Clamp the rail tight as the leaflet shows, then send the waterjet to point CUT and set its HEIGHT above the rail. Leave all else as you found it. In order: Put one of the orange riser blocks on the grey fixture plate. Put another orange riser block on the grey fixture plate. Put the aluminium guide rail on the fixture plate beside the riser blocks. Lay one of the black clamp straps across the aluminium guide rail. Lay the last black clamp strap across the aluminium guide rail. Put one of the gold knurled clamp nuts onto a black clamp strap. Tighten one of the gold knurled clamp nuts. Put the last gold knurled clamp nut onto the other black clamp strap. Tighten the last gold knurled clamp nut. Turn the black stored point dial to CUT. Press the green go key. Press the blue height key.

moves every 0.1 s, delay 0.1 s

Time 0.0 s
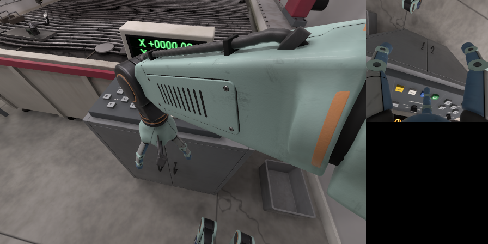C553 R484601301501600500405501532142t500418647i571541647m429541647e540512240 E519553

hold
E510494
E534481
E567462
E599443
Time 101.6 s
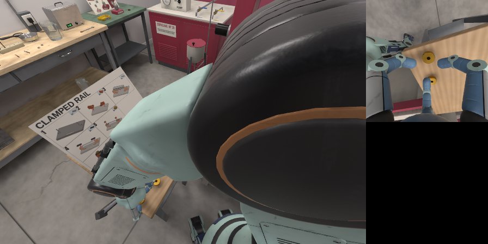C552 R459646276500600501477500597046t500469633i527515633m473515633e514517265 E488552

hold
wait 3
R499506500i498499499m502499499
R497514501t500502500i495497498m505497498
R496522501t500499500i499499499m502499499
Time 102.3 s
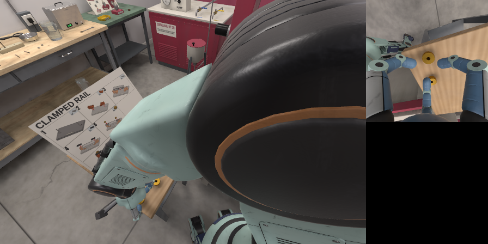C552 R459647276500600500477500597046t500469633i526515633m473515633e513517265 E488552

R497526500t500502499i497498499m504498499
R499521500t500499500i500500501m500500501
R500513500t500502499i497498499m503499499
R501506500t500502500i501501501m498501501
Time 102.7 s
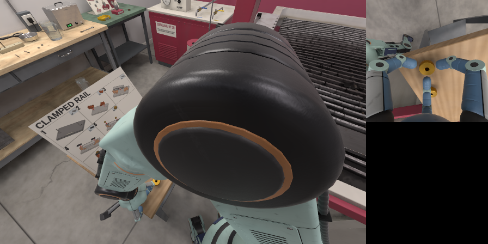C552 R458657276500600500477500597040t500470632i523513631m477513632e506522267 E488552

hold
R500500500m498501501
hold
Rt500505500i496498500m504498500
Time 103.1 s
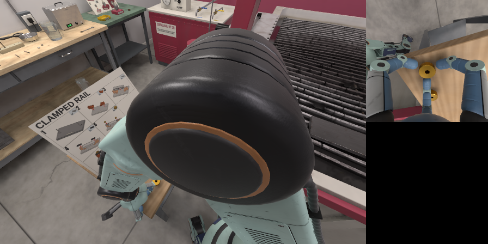C552 R458658276500600500477500597040t500472632i524514632m476514632e505522268 E488552

hold
Rt500505500m504498500
Rt500503500i496497500m504498500
Ri496497500m504498500
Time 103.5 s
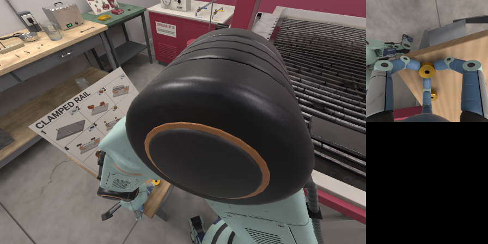C552 R458658276500600500477500597031t500477632i520512632m479512632e505522268 E488552

Rt500499500m504498500
Rt500500499i498499498m502499498
Rt500503498i495497496m505497496
Rt500506497i492496494m508495494
hold
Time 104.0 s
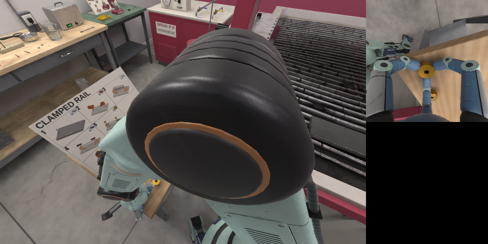C552 R458658276500600500477500597028t500477632i519510632m481510632e505522268 E488552

Rm508496496
hold
hold
R500491500500499500500
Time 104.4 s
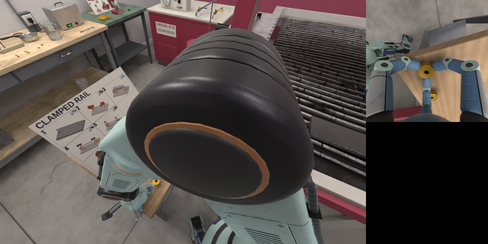C552 R458658276500600500477500597027t500478632i518510631m481510632e505522268 E488552

R500481501
R503467503500497500500
R507457506500495500500
R516459517500491500500
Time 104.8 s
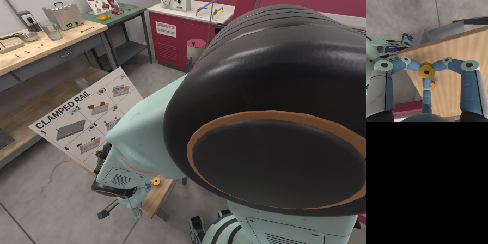C552 R459648277500600501473499596027t500478632i518510631m481510632e511518266 E488552

R525468529500488499500
R531479537500485499500
R534488540500484499500
R536494541500484499500i494496497
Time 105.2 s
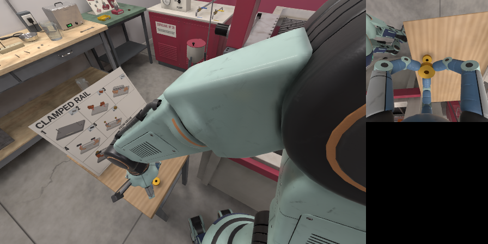C552 R470635290499600500455500590027t500478632i518510631m481510632e527512264 E488552

R536498542500484500500
R537500543501484499500
R536501542501484499500
R536501541501484499500
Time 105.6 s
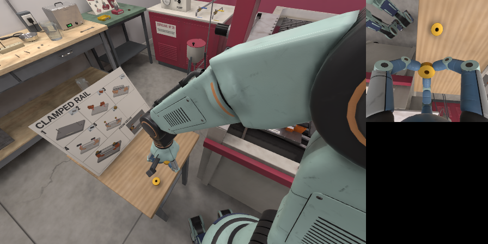C552 R484634306499600499438500578027t500478632i518510631m482510632e534511266 E488552

R536500541501485499500
R538500542501484499500
R539501542501483499500
R539501540501483499500
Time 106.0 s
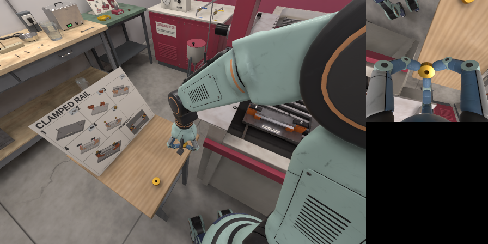C552 R502634326499600499419500559027t500478632i518510631m482510632e537512271 E488552

R539500539501483499500
R541501538501483499500
R542501537501483499500
R542501536501483499500
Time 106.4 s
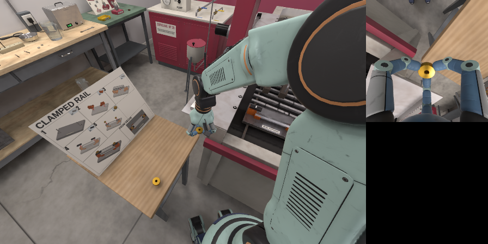C552 R519634342499600499407500536027t500478632i518510631m482510632e539514278 E488552

R543501536501483499500
R545501534501482499500
R546501533501482499500
R546500531501482499500
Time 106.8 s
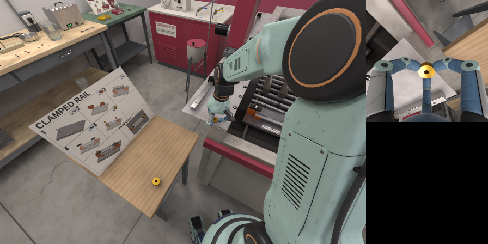C552 R536634355499600499401499514027t500478632i518510631m482510632e543518286 E488552

R547501531501481499500
R548501529501482499500
R549501528501482499500
R549501526500481499500
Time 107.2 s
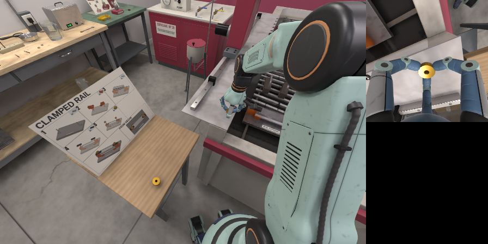C552 R559634369499600500401499483027t500478632i518510631m482510632e550523295 E488552

R549501525500481499500
R549500525501481499500
R550500525501481499500
R549501524501481500500
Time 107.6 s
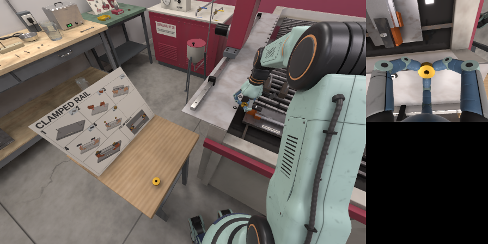C552 R580634381500600500411500455027t500478632i518510631m482510632e559531304 E488552

R546504523501482500500
R542509521501483499500
R536515518501484499500
R522518511500489499500t500505497i493496497m506496497
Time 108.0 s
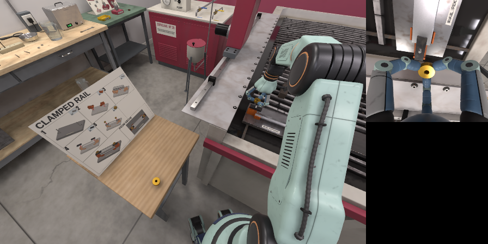C552 R597636389499600500424499435027t500478632i518510631m482510632e569542313 E488552

R507518504500495499500
R499511500
hold
R500500500501500500500
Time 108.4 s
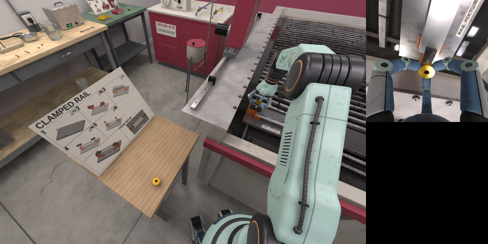C552 R603643392500600500431500428027t500478631i518510632m481510632e573548317 E488552

hold
hold
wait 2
R500503499
R500507499499500499500
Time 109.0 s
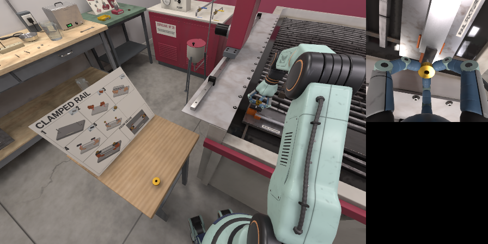C552 R603643392500600500431500427027t500478631i518510632m481510632e572548316 E488552

R500508499
R500507500
R500505500
R500504500501500501500
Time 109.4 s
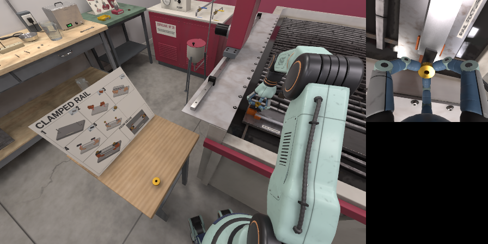C552 R603646391501600499431500427027t500478631i518510632m481510632e572549317 E488552

R500503499
hold
hold
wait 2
R500500500500524500500
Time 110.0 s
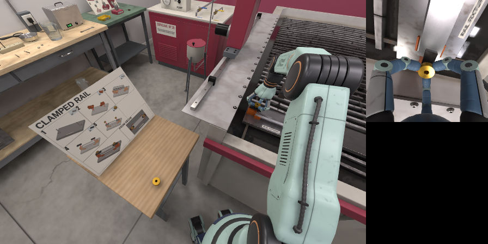C552 R603647391500600500431500427027t500478631i518510632m481510632e573549317 E488552

R500500500500549500500
R500501500500557501500
R500501500500557501500
R501500500500558500500
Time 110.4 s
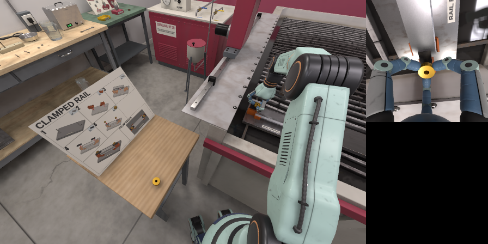C552 R603647391500600500406500466027t500478631i518510632m481510632e573549317 E488552

R501500500500558500500i494495496m507496496
R501501500500558501500
R501501500500558501500
R501500500500559500500
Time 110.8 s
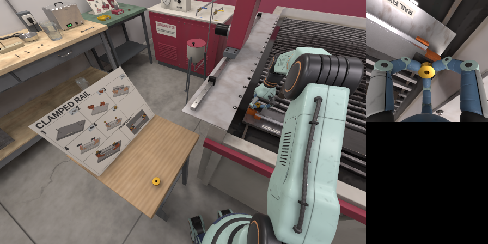C552 R603647392500600501419500559027t500478631i518510632m481510632e573550317 E488552

R500500500500558500500
R500500500500557501500
R500500499500557501500
R500500499500558501500
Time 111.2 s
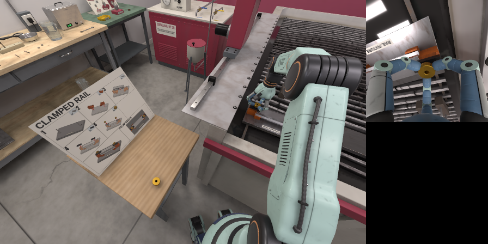C552 R603647392500600500493500600027t500478631i519509632m482510632e573550317 E488552

R500500500500558500500
R500500500500558500500
R500500500500558501500
R500500500500558501500
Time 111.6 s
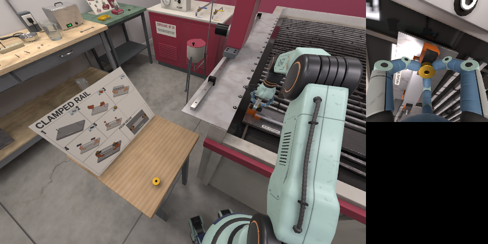C552 R603647392500600500564500577027t500478631i519509632m482511632e573550317 E488552

R500500500500558500500
R500500500500558500500
R500500500500558500500t500504498i492497496m506494496
R500501500500557500500
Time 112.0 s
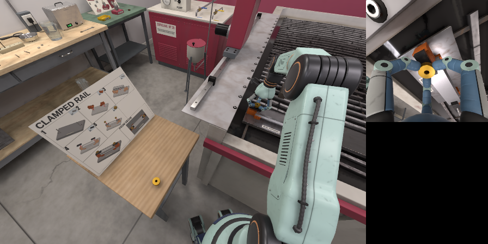C552 R603647392500600500599500489027t500478631i519509632m482510632e573550317 E488552

R499501500500557500500
R499500500500558500500
R500500500500558500500
R500500500500558501500
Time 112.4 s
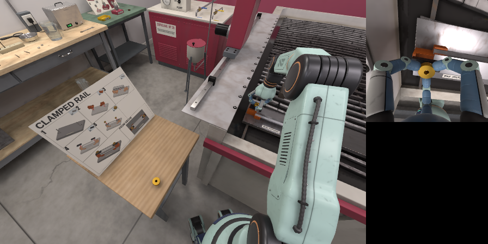C552 R603647392500600500556500417027t500478631i518510632m481509632e573550317 E488552

R500500500500554501500
R500501501500533500500
R500500501500512499500
R500500501500502500500
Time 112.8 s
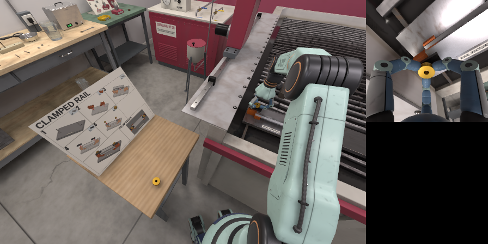C552 R603647392500600500487500401027t500478631i518510632m481509632e573550317 E488552

hold
Ri494495496m507496496
Rt500503499i495496497m506497497
Rt500501499i498499499m502499499
R500501501500499500500t500499500i501501500m499500500
R500501501500498500500t500497500i502502500m497501500
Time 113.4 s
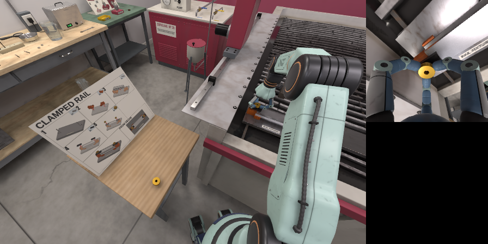C552 R603647392500600500485500401028t500478631i518510632m481510632e573550317 E488552

R500501500500493500500t500496500i503502500m497501500
R500500500500474500500
R500500500500453499500i502501500m498501500
R500500500500443499500i502501500m499502500
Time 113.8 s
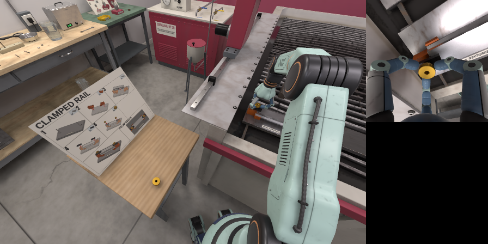C552 R603647392500600500513500401035t500474631i521512632m478511632e573550317 E488552

R500500500500442500500t500500501
R500500500500441500500t500500501
R500500500500441500500i501500500
R500500500500441500500i501500501
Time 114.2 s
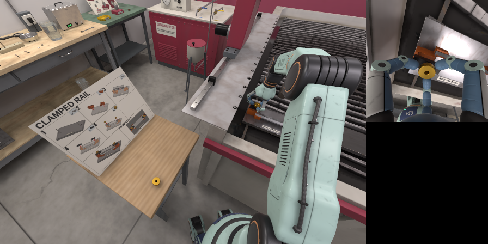C552 R603648392500600500585500447037t500473632i523513632m477513632e573550317 E488552

R500500500500441500500
R500500500500442500500m500501500
R500500500500442500500
R500500500500441500500
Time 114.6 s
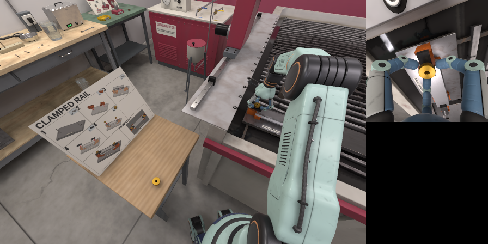C552 R603648392500600500595500532038t500473632i524513633m477513632e573550318 E488552

R500500500500441500500
R500500500500441500500
R500501500500441500500
R500501500500441500500
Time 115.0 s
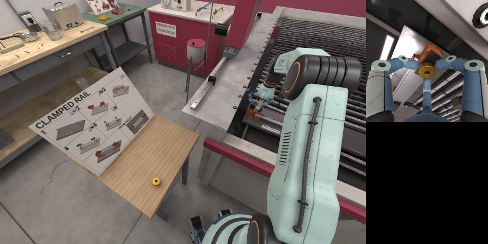C552 R603648392500600500545500589038t500473632i524513633m477514632e573550318 E488552

R500500500501442500500
R500500500501442500500
R500500500500441499500
R500500500500441499500
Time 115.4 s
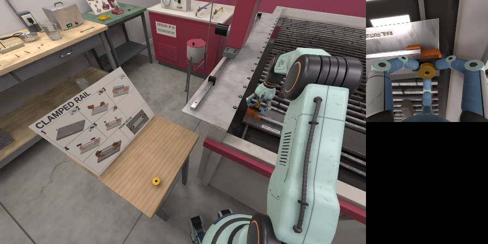C552 R603648392500600500449499586038t500473632i524513633m477514632e573550317 E488552

R500500500500441500500
R500500500500441500500
R500500500500441499500
R500500500500442499500
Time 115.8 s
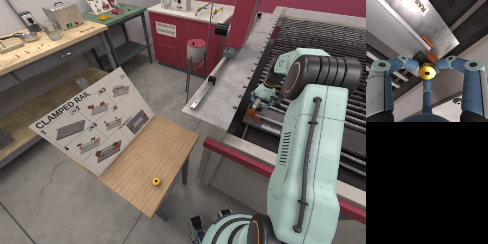C552 R603648392500600500401500515038t500473632i524513633m477514632e573550318 E488552

R500500500500441500500
R500500500500441500500
R500500500501445500500
R500500500501466500500
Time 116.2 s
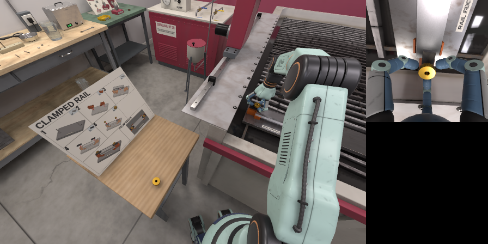C552 R603648392500600500419500441038t500473632i524513633m477514632e573550318 E488552

R500500500500488500500
hold
hold
R500500500500501500500t500505501i495498500m504497501
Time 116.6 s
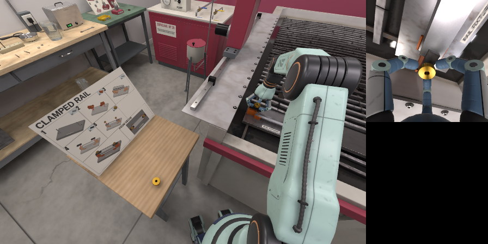C552 R603648392500600500441500419038t500473632i524513633m477514632e573550318 E488552

hold
R500500500500502500500i495498500m504497500
R500500500500506500500t500503500i495497500m505497500
R500500500500526500500t500498499i499499499m501499499
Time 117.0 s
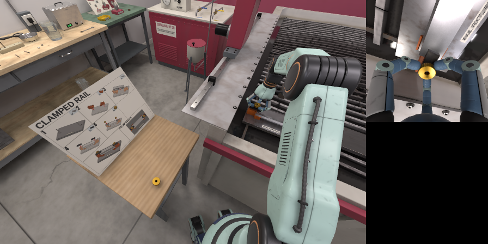C552 R603648392500600500439500421029t500478633i519512633m480511633e573550318 E488552

R500500500500547500500t500501498i496498497m504498497
R500500500500557500500t500504497i493496495m507496495
R500500500500559500500t500507496i490495494m509494494
R500500500500559500500t500506497i491496495
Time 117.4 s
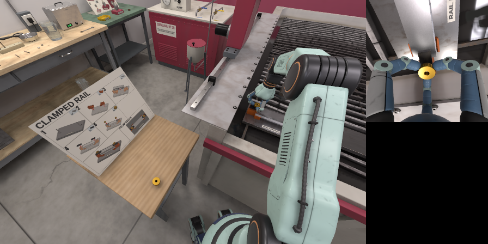C552 R603648392500600500405500468028t500477632i519510632m482511632e573550317 E488552

R500500500500559501500
R500499500500559501500
R500499500500559501500
R500500500500560500500
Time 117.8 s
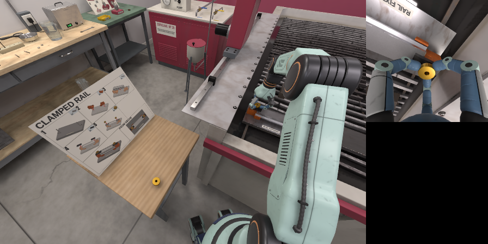C552 R603648392500600500415500553027t500478632i518510632m482511632e573550317 E488552

R500500500499559500500
R500499500500559501500
R500499500500559501500
R500499499500559500500
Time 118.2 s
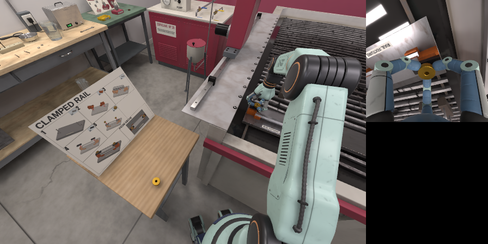C552 R603648392500600500499500600027t500478632i518510632m482511632e573550318 E488552

R500500499500559500500
R500500500500558500500
R500499500500559501500
R500499500500559500500
